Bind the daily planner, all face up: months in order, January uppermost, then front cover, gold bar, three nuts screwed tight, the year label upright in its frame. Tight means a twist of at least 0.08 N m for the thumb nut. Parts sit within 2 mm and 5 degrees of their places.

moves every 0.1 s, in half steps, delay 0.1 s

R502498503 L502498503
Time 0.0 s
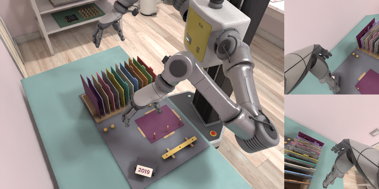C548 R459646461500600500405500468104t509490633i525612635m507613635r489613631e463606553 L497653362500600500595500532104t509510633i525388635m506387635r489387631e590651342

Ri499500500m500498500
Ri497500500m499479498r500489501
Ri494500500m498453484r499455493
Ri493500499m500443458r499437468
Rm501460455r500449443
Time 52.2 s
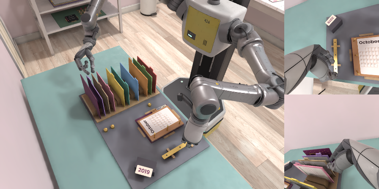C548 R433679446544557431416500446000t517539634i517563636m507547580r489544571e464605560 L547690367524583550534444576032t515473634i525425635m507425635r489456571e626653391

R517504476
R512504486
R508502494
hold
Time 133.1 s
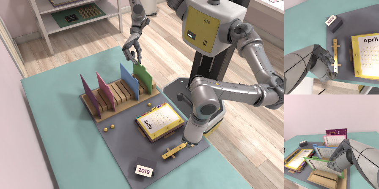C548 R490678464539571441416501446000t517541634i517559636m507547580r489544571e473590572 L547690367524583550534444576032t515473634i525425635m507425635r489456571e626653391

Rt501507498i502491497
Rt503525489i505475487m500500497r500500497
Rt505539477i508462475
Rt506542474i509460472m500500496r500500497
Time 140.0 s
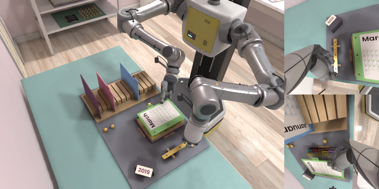C548 R520696411476514404499599514000t518545633i518557635m507548568r489546560e476647511 L547690367524583550534444576032t515473634i525425635m507425635r489456571e626653391

R498502501t506540476
R498500501501500502500t506540476
R500500503504500502500t506540476
R502498503505500504500t506540476
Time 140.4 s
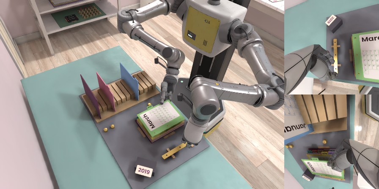C548 R520697411476514404499599515000t518545633i518557635m507548568r489546560e476647511 L547690367524583550534444576032t515473634i525425635m507425635r489456571e626653391

R501498502506500505500t506540476
R503498500509500506500t506540476e512484489
R503498500511500505500t506540476
R503496500509500506500t506540477
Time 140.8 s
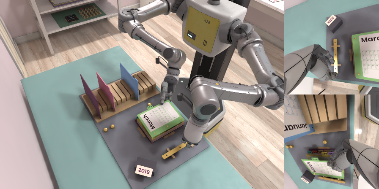C548 R520697411476519405496598520000t518545633i518557635m507548568r489546560e478645510 L547690367524583550534444576032t515473634i525425635m507425635r489456571e626653391

R501496502509500506500t506540477
Rt506539477
R501498502501500502500t506539477
Rt506539477
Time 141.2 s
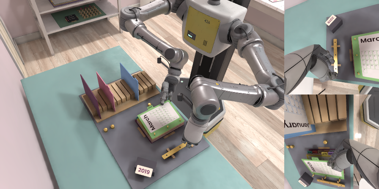C548 R521697411475524406492596526000t518545633i518557635m507548568r489546560e480642508 L547690367524583550534444576032t515473634i525425635m507425635r489456571e626653391

Rt506539477
Rt506539477
Rt506539477
Rt504534482i508462476
Rt502515494i503483493
Rt500500499i500501500
Rt500500499
Rt500499500
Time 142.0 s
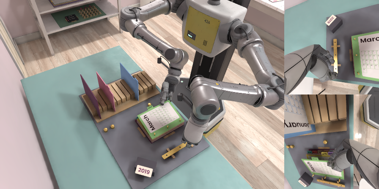C548 R521697411475523406492596526000t518544633i520558636m507548568r489546560e481642507 L547690367524583550534444576032t515473634i525425635m507425635r489456571e626653391

Ri499500499
Rt500499500i500501500
R502498506t500498500i500502500
R502498513i500502500
R503498522t500499500
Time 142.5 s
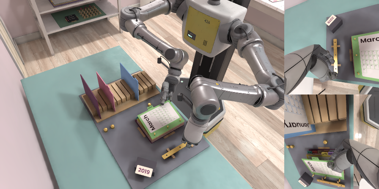C548 R521697411475523406492596526000t517541633i518561636m507548568r489546560e480642507 L547690367524583550534444576032t515473634i525425635m507425635r489456571e626653391

R506494533501498502500
R508470539503494508500i500499500
R510440542502488513500
R507408541502480520500t500499500i499500500m500501503r500498504
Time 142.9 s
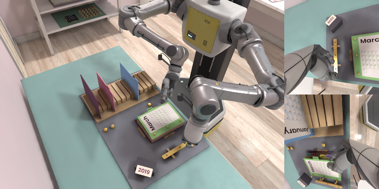C548 R522695417477524406489596527000t517541633i518562635m507548568r489546560e479640510 L547690367524583550534444576032t515473634i525425635m507425635r489456571e626653391

R505388541504474527500t500499501m500500505r500497507
R484390536507470530500t500498501i500501500m500499509r500497507
R460406531506468533500i500501500m500499505r500499506e478426562
R437424525507466534500m500501503r500500504
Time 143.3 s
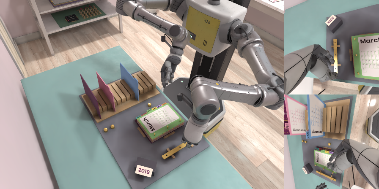C548 R523675425490524403468591526000t517539634i517562635m507548574r489543566e476624518 L547690367524583550534444576032t515473634i525425635m507425635r489456571e626653391

R417438522507466537500m500500502r500500503
R406450520507464537500r500500502
R403458523507464537500m500500502
R399472528507464537500m500500502
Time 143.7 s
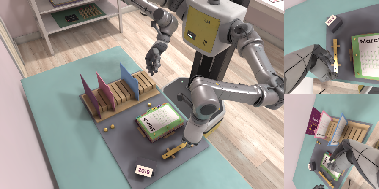C548 R507661429508529404440578518000t517539634i517563635m507548578r489543571e468614536 L547690367524583550534444576032t515473634i525425635m507425635r489456571e626653391

R394488531506466535500
R390498535506466535500
R388504536507464537500m500499501e473518590
R388506536507464537500e480518583
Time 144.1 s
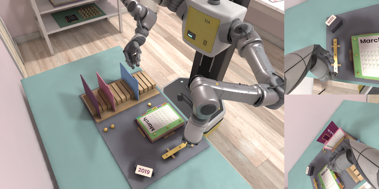C548 R485658435523538410419558503000t517539634i517563635m507548580r489543571e460615556 L547690367524583550534444576032t515473634i525425635m507425635r489456571e626653391

R390506535506464535500
R393506529506464535500
R397506522507464537500
R407508507507464537500
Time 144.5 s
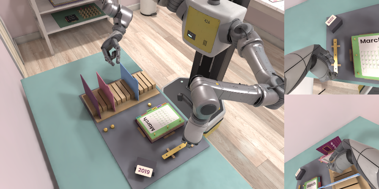C548 R462661442535550421408535482000t517539634i517563635m507547580r489543571e457620572 L547690367524583550534444576032t515473634i525425635m507425635r489456571e626653391

R417512498504464537500
R439524490504466537500
R459536487504468534500
R483538487504474527500
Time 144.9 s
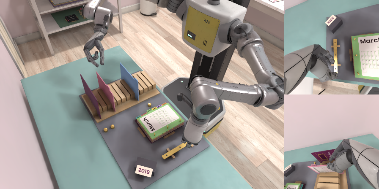C548 R445665443539564433409512459000t517539634i517563635m507547580r489543571e454628574 L547690367524583550534444576032t515473634i525425635m507425635r489456571e626653391

R497532492501484519500
R505516497500492510500
hold
hold
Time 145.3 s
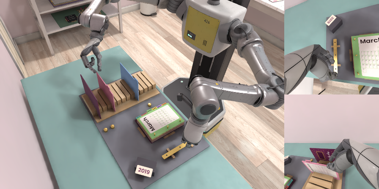C548 R442671441538571440415501447000t517539634i517563635m507547580r489543571e453634572 L547690367524583550534444576032t515473634i525425635m507425635r489456571e626653391

hold
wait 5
R504504499
R507510495500498500500
R510518490
